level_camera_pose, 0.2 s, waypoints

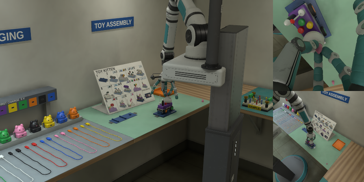R 193 688 2102, 0 100 0, 56 0 83, 10, tips 0 -13 147, 89 -29 145, 8 10 147, -8 10 147, -89 -30 145. Base. Camera 811, 0 30 95, 100 0 0
R548672775500600500556500583010t500500500i500500500m500500500r500500500l500500500 B500500500

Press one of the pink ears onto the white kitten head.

R548672775500600500556500583000t500524482i503499499m487481485r513482485l497500499
